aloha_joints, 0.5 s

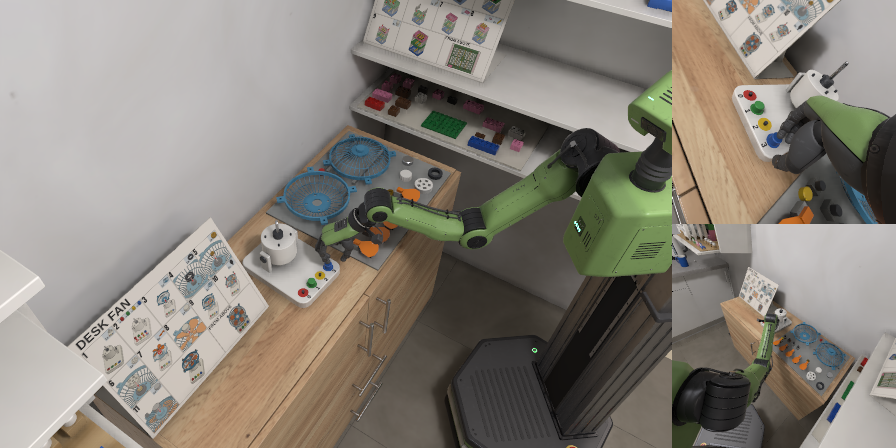R joints 35 4 84 -82 5, 655 -195 862, 0 0 -100, 99 -12 0, 27, tips 15 26 124, 23 68 126, 6 68 125, -10 40 66. Torso joints 665. Base. Camera 754 736 2041, -7 -66 -74, -100 10 1
[0.604, 0.071, 1.468, -1.427, 0.095, 0.28, 0.015, 0.026, 0.124, 0.023, 0.068, 0.126, 0.006, 0.068, 0.125, -0.010, 0.040, 0.066, 0.665, 0.000, 0.000, 0.000]

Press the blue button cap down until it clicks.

[0.587, 0.070, 1.439, -1.387, 0.095, 0.28, 0.014, 0.026, 0.124, 0.024, 0.068, 0.125, 0.006, 0.067, 0.125, -0.010, 0.040, 0.066, 0.665, 0.000, 0.000, 0.000]
